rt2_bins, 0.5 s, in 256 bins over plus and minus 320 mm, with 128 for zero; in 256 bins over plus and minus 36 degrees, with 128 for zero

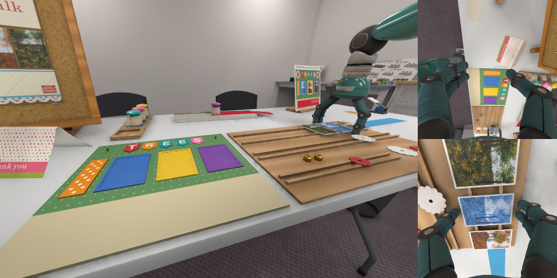R 514 -547 782, 0 1 -100, 100 1 1, 103, tips 0 -61 146, 12 60 146, -12 60 147. L 399 295 1044, 1 0 -100, 100 0 1, 67, tips 0 43 146, 12 -41 146, -12 -41 146. Base. Head -14 24. Camera 183 -23 929, 89 -23 -41, -25 -97 0

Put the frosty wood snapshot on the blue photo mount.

0 128 128 128 128 128 128 90 128 132 128 128 124 128 128 124 128 128 128 128 128 128 128 118 128 128 128 128 128 128 128 128 128 128 128 128 128 128
